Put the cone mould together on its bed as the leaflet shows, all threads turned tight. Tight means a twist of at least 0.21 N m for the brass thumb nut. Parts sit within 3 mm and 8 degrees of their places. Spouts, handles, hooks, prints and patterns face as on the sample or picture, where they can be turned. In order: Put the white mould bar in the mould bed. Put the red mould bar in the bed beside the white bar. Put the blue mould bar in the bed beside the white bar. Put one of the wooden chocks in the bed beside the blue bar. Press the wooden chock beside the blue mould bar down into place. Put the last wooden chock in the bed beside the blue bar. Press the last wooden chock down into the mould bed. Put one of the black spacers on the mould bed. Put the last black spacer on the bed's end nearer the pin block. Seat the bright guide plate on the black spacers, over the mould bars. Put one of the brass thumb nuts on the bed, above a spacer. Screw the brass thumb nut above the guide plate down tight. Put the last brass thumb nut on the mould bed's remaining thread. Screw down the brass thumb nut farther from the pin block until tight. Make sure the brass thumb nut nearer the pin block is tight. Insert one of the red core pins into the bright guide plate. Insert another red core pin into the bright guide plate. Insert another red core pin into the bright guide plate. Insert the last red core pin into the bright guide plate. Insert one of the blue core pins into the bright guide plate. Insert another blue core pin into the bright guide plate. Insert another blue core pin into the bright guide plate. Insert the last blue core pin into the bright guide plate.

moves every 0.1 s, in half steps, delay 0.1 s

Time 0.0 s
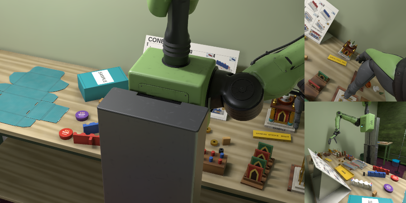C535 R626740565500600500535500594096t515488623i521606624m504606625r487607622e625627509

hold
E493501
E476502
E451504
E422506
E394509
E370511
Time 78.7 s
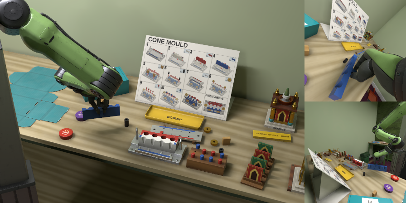C535 R448768611510599495597491524000t517537624i516557626m506545563r490542556e460698552

R495484581501498496500
R495478591
R495476591501498498500
R496478583
R498480569
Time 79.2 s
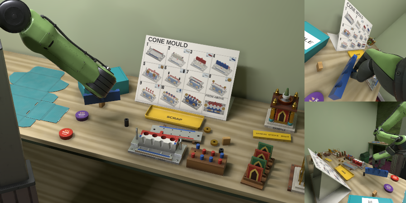C535 R447764633513599495596489525000t517537624i516557626m506545563r490542556e453706566

R500484553
R499488536502498501500
R500492517
hold
hold
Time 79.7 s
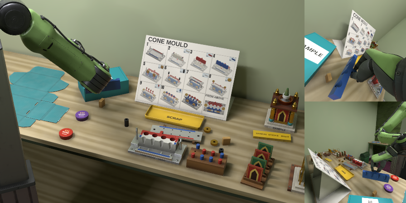C535 R446761646513599496596489526000t517537624i516557626m506545563r490542556e449708575

hold
hold
B500500493
R498498499500500500500 B500500481
B500500467
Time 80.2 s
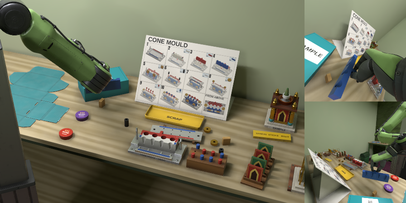C535 R447761645513599496596489526000t517537624i516557626m506545563r490542556e449708574

R501500498 B500500455
B500500445
R501500498 B500500436
B500500430
B500500426
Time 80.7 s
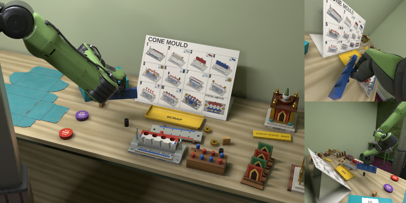C535 R467761628512599493599489508000t517537624i516557626m506545563r490542556e456708558

B500500425
B500500426
B500500429
B500500435
B500500443
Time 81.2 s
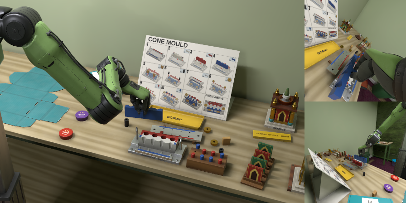C535 R490761595509599491598489481000t517537624i516557626m506545563r490542556e461708530

B500500454
B500500465
B500500478
R498498502
R498498504
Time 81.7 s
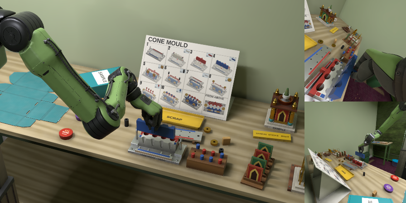C535 R500761573508599489593489465000t517537624i516557626m506545563r490543556e460708514

hold
R500498500
hold
hold
hold
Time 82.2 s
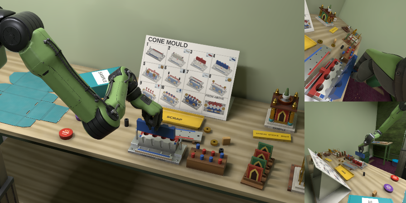C535 R499761573508599489593489465000t517537624i516557626m506545563r490542556e460708514

hold
R500500498502496498500
R500502494502492498500
R500504492504490498500
R498504494504492498500
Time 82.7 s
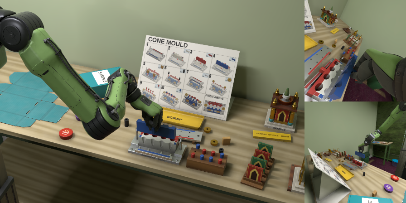C535 R500761573509599490594488469000t517537624i516557626m506545563r490542556e461707512

R498500498
R498498500500498500500
hold
hold
R500500500
R500510500e500510502
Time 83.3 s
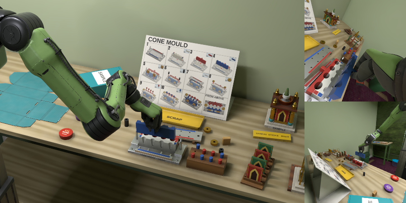C535 R499761572510599492595488472000t517537624i516557626m506545563r490542556e461705510

R500524502e500526500
R498540502e498540500
R498550502e498546500
R500554500e496548500
R500548500e498546500
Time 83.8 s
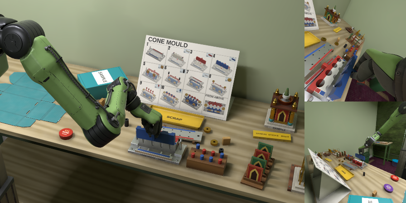C535 R500770572510599492595489472000t517537624i516557626m506545563r490543556e461713510

R498542500e500544500
R498528502e504538500
R498512502e502520500
hold
hold
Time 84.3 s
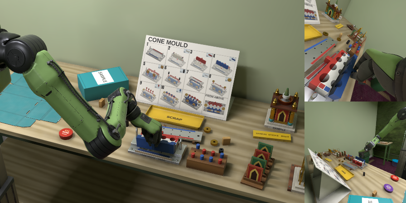C535 R500779572510599492595488472000t517537624i516557626m506545563r490543556e461723510

hold
hold
R502500504
R502500508
R502498510
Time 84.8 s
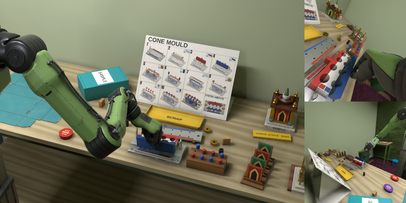C535 R500779573510599492595488472000t517537624i516557626m506545563r490543556e461723510

R502498510500500502500
R504500512
R504500510
R502506504502500500500
R500512500506500500500
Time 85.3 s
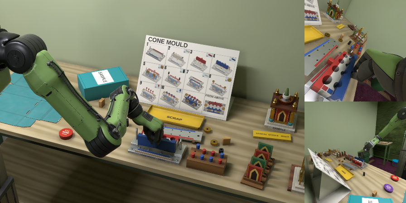C535 R501779575509599492595489472000t517537624i516557626m506545563r490542556e461725513

R498510498
R496504500
R494500500
hold
R498502502500500502500
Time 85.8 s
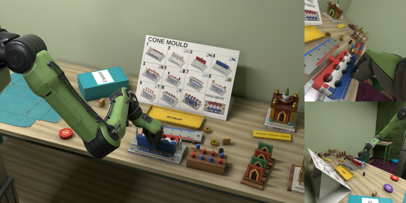C535 R500781575508600495595490472000t517537624i516557626m506545563r490542556e460725512

R500506502498500502500
R500506502498500502500
R500506502498500502500
R502508504
R502510506502500502500
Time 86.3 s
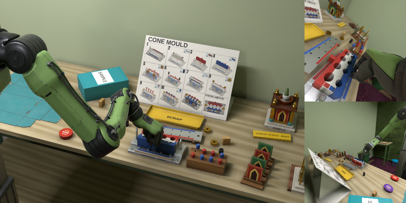C535 R500783575507600493596492472000t517537624i516557626m506545563r490542556e459726513

R502508504
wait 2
Rt504524490i505475489
Rt501508497i501491497
Rt500499500i500501500
Rt500498500i500502500
Rt500497500i499503500
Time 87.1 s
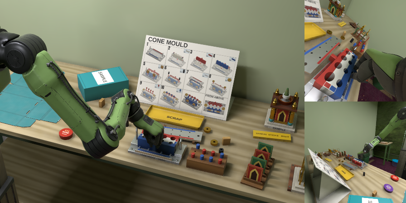C535 R501784576506600494596492472001t517536624i516558626m506545563r490543556e459726514

Rt500497500i499504500
Rt499493500i499506500m500499505r500499504
Rt499495500m500500505r500498506
Rm500500505r500498507
Rm500501504r500499505
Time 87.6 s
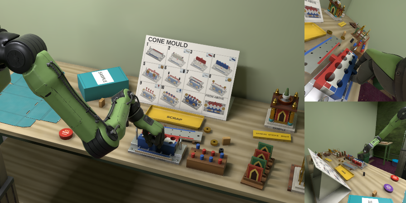C535 R501784576506600494596493472011t516529625i515565626m506544567r490541560e459726514

Ri500499499m500500502r500500504
Rm500500502
Rm500500502
hold
Rm500500502
R500496500t499495500i500505500
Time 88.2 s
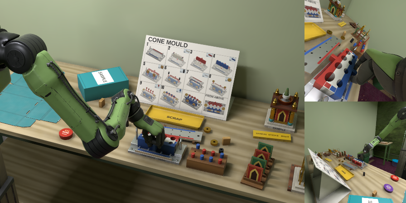C535 R501784576506600494596492472012t515528624i515565625m507545572r490540566e459726514

R498478500498500496500t499489500i500511500
R496460502498498494500t500490500m500499501
R486456512498492496500
R474460524496482500500m500499501
R465472535498474506500
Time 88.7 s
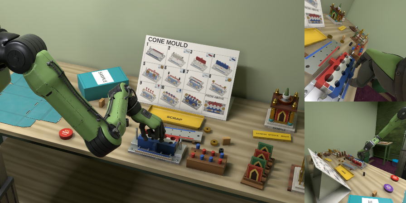C535 R499776578509599493597490476027t515518624i515576625m507544574r490540566e461725513

R457482541498468508500
R453490545500466510500
R451494547502466510500
R451498551502466510500
R455498555502466508500
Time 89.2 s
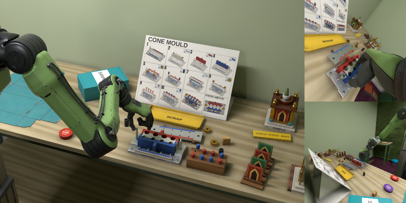C535 R487772589503600494600498506028t515517624i515576625m507544574r490540566e458728515

R457500559504466508500
R457502561506466508500
R457504565506466506500
R459506567506466506500
R457508569504466504500
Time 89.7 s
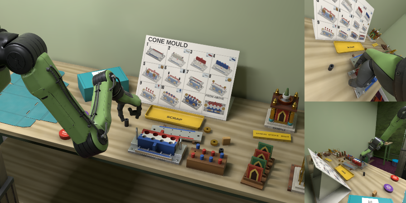C535 R475773606497600498593503538028t515517624i515576625m507544574r490540566e449735523

R457508571504466504500
R455508575506466502500
R455508575506466500500
R453508575506466500500
R451510577506466498500
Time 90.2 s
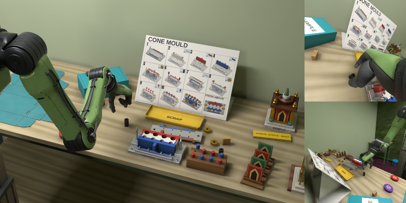C535 R464775626495600501576503565028t515517624i515576625m507544574r490540566e438741536

R449512579506464498500
R447512579506466496500
R447514577506466496500
R449516575504468494500
R455516565502472494500
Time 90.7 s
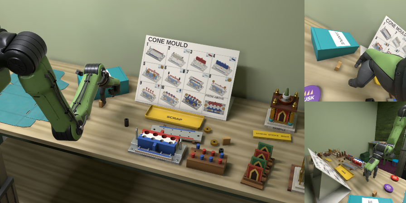C535 R450779647497600504550498586028t515517624i515576625m507544574r490540566e426744551

R461516553502478496500
R469514539502482496500
R478510526502488496500
R488506512
R496502504500498500500
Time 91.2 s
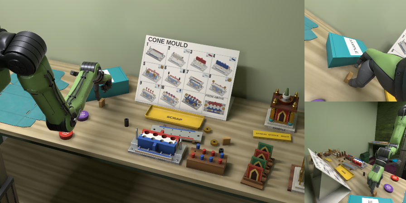C535 R442782658501600505535495594028t515517624i515576625m507544574r490540566e419742562

R498500500500500500500
hold
R498502498
R498510496502506504500
R498522492504510508500
R500528494502510508500
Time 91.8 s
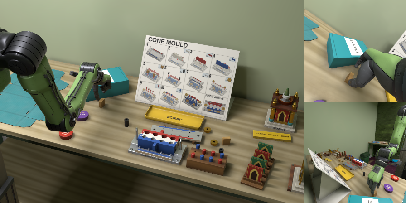C535 R442783658499600505536495593028t515517624i515576625m507544574r490540566e418742561

R500530498500506506500
R500518500
R500506500500502502500
hold
hold
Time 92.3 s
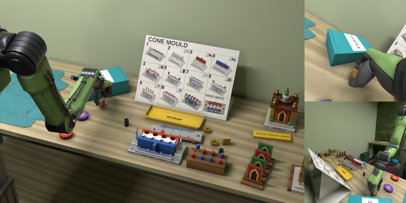C535 R442789658495600507541496591028t515517624i515576625m507544574r490540566e418743560

Rt500505500i500496500
Rt500506500
Ri500496500
Rt500505500i500496500
Rt500504500i500496500
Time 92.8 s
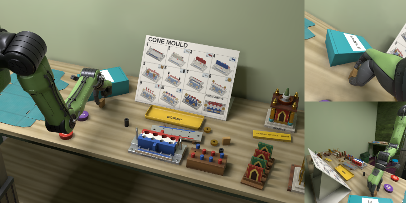C535 R442789658495600506541496591020t515523624i515572625m507544574r490540566e418743560

Rt500504500i500496500
Rt500504500i500496500
Rt500502500i500498500
Rt500506499i501494499m500500499
Rt501513496i502487497m500500497r500500497
Rt501519494i502482495
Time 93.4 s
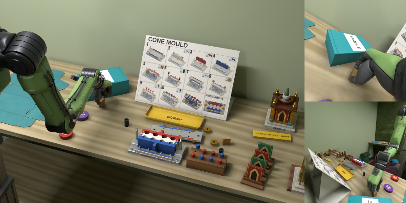C535 R442789658495600507541496591014t515527625i515568625m507544573r490540566e418743560

Ri502483495m500500497r500500497
Rt501518495i502481495m500500497r500500497
Rm500500497
Rm500500497r500500497
R500496500
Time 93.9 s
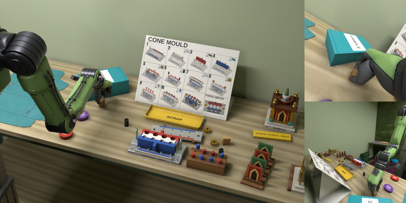C535 R442789658495600507541496591013t515528624i515567625m507544569r490541561e418743560

R500480496i503482494m500500497r500501497
R506464488504500498500
R519462460512502492500m500500497r500501498
R535468429520506488500
R540470411526504486500m500501498r500501499
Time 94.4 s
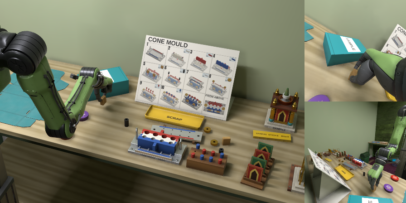C535 R445782652499599512542489590013t515528624i515567625m507544564r490542557e419744555

R540466407526502484500
R538462409524498484500
R536460411524492484500
R536458411522486484500
R534458417518478484500
